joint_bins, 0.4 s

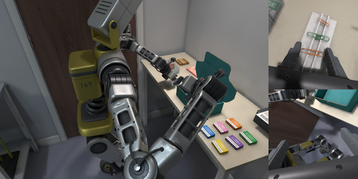R joints -11 76 32 126 -51 78 -4, 317 -234 286, 14 78 -61, 69 -52 -51, 110. L joints 57 52 -84 112 -155 72 84, 492 230 21, 60 13 -79, 21 -98 -1, 49. Torso joints 381. Base. Camera -12 -759 720, 17 80 -58, 97 -24 -4

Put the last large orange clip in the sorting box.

128 128 128 128 128 128 128 255 143 142 140 143 156 138 110 105 128 128 128 128
